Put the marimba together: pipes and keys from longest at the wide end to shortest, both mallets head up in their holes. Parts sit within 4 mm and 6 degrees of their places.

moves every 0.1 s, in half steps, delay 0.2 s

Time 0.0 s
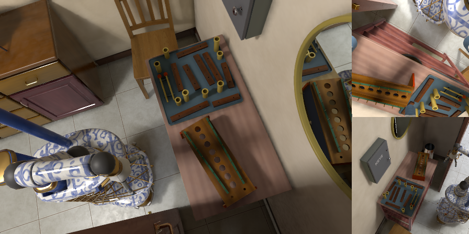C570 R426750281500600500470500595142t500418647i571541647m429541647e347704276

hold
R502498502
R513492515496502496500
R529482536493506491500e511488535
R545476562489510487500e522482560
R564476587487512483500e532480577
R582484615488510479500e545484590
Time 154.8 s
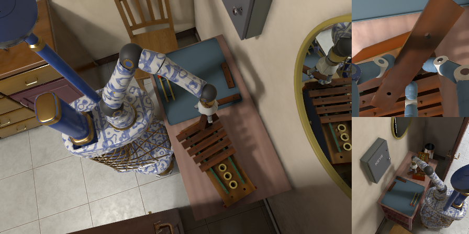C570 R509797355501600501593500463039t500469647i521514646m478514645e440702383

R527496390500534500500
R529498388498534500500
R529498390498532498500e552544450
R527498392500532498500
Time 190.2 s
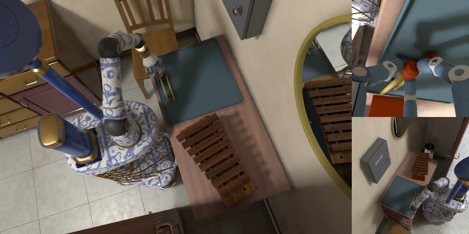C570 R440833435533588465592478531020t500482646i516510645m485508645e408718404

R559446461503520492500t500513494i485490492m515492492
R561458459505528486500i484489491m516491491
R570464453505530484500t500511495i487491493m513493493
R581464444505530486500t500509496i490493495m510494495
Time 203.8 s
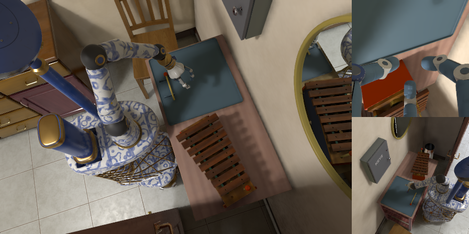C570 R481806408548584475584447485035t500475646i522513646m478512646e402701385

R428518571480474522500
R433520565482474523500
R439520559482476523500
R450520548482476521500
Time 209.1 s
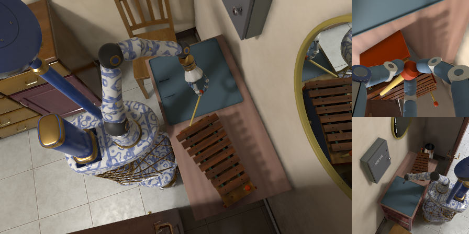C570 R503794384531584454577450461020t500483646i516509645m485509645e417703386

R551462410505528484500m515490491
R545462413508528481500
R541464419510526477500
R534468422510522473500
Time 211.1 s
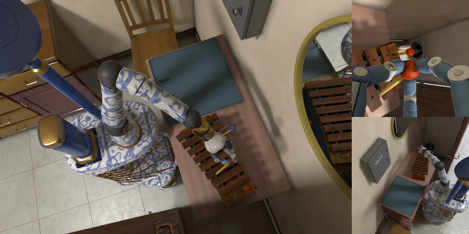C570 R530759291563559449461467414020t500482646i516509646m484508645e425693360

R502480428512522471500
R503486442512522471500
R502494452512520471500
R502502446510518475500
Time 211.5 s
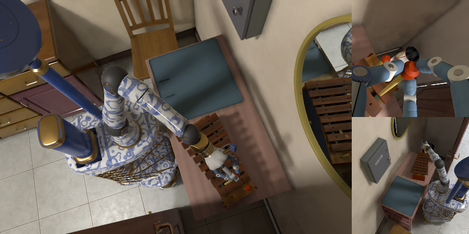C570 R531754275566550444443486419020t500482646i516509646m484508645e429693355

R503514438507514483500
R503544442
R501570456500502496500t500513493i486489491
R500566476
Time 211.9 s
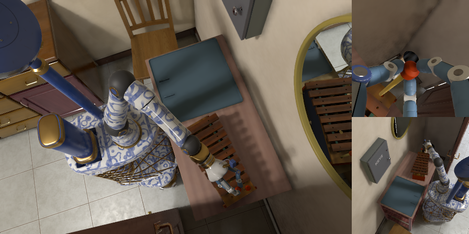C570 R532756264567545440434498425020t500482646i516509646m484508645e434694352

R498546494
R498522502
R500508502
hold
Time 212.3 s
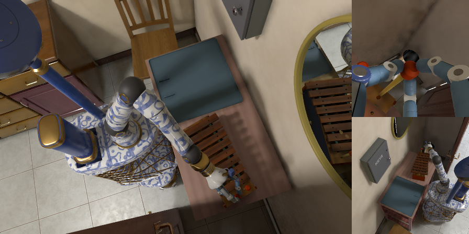C570 R532768260567544440434499425020t500482646i516508645m485508645e442697347

hold
R496506500504500502500
R494512500
R496510500502500500500
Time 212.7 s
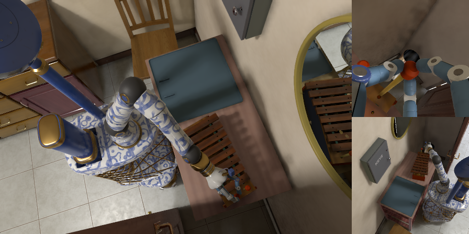C570 R532769260567544440434499425020t500482646i516508645m485508645e442697347

hold
hold
hold
R500502498
R500506498
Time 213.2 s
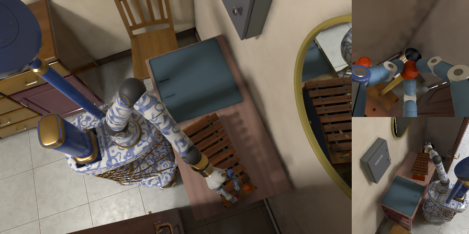C570 R531771260567545441434500425020t500482646i516508645m485508645e442697346

R500508498
R500510500e508506503
R500510500e508506505
R500510500e508504503
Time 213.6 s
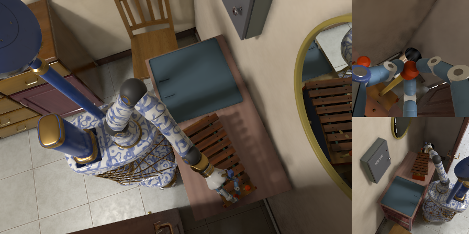C570 R531772260567545441434500425020t500482646i516508645m485508645e443697345

Re504502500
hold
hold
Rm515489491
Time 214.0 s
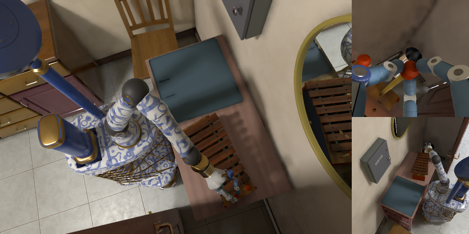C570 R531774260567545441434500425020t500482645i516508645m485508645e445698346

R500502500
R500514500
R498528500
R500542500
R500548500
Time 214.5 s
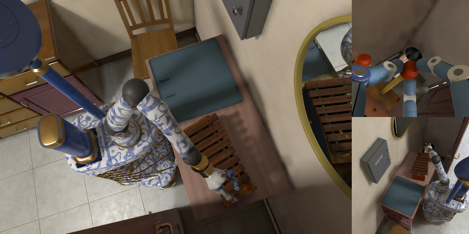C570 R531775260567545441434500425020t500482646i516508645m484508645e445699346

R500550500e536524501
R498546500e534524503
R498540500e528522500
R500532500e522518500
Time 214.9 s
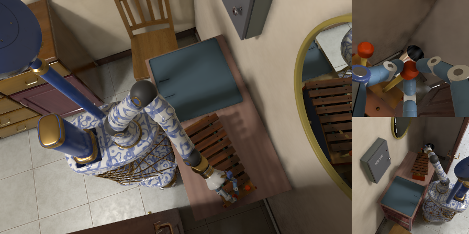C570 R531785260567545441434500425020t500482646i516508645m484508645e452703346

R500520500e514512499
R500510500e508506501
R498504500e504502500
hold
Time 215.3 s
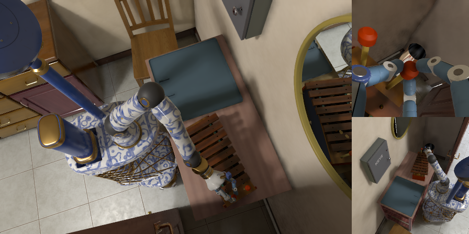C570 R531792260567545441434500425020t500482646i516508645m484508645e457707346

R500502500
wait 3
Rt500511495i489493494m511492493
Rt500504498i496497498m504497498
Rt500499500i501500500m499500500
Rt500499500i501500500m499501500
Rt500498500i501501500m498501500
Rt500498500i501501500m498501500
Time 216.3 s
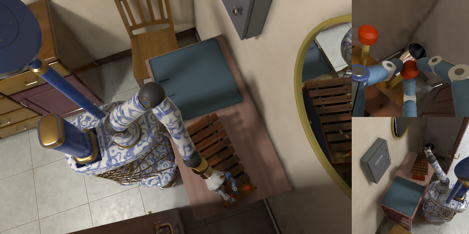C570 R531792260567545441434500425023t500480646i518509646m484508645e458707346

Rt500497500i502501500m497502500
Ri502501499
Ri502501500m497502500
Rt500498500i502502500
Ri501502501m498502501
R498496502i501502501m498502501
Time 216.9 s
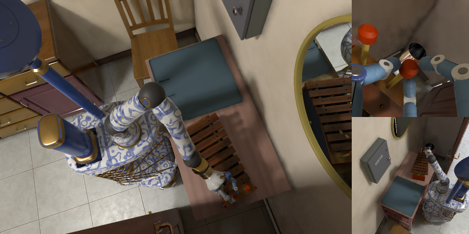C570 R531792260567545441434500425030t500477646i521510646m480510645e458708346

R494494506t500499501
R485490513
R478486518t500496500i503502500m497502500
R478480518t500493500i506504500m494504500
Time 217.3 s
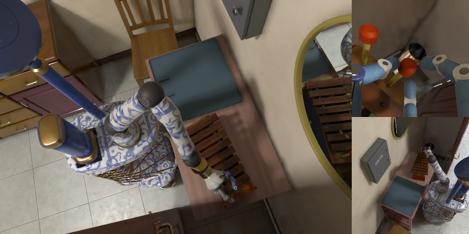C570 R530791261567545441434500425034t500475646i522512647m478512646e457707346

R481474517
R474460522
R465448531
R461442535
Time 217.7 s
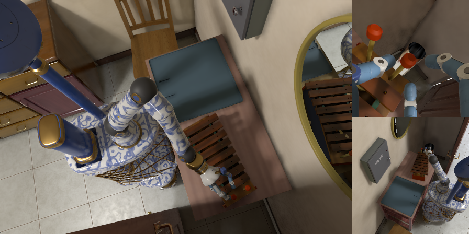C570 R525787265567545441434500425047t500468647i527516647m473515646e451702348

R465446531e426470524
R474460522
R485474515
R493488507
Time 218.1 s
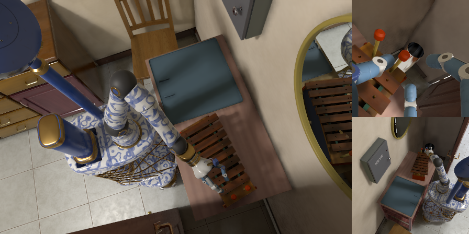C570 R517775272567546442434500425049t500468647i528516647m472516646e432694353

R498496502
hold
hold
hold
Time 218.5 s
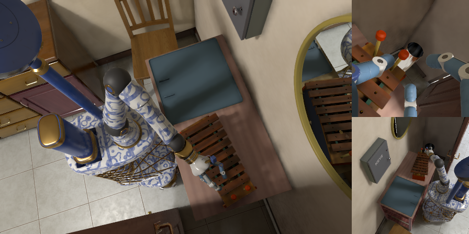C570 R516773273567546441434500425049t500468647i528516647m472516646e430693354

hold
hold
hold
hold
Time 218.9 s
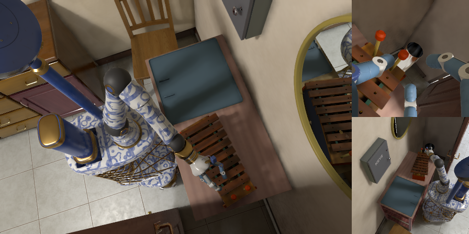C570 R516773273567546441434500425049t500468647i528516647m472516646e430693354

hold
hold
hold
hold
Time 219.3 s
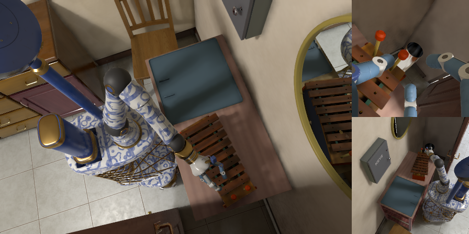C570 R516773273567546441434500425049t500468647i528516647m472516646e430693354

done
